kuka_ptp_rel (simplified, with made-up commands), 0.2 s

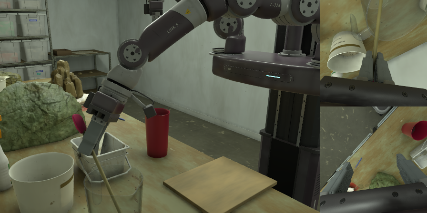R joints 49 1 -2 128 0 53 -14, 241 -394 396, 0 0 -100, 57 82 1, 94. L joints -20 72 0 52 -19 26 -9, 700 -10 188, 52 -3 -85, 60 72 34, 10. Torso joints 916. Camera 910 543 455, -57 -77 -29, -81 59 0

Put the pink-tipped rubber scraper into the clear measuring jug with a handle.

L: PTP_REL {A1 -0.01, A2 0.04, A3 -0.02, A4 -0.05, A5 0.01, A6 0.04, A7 -0.01}
L: GRIP(6.9)
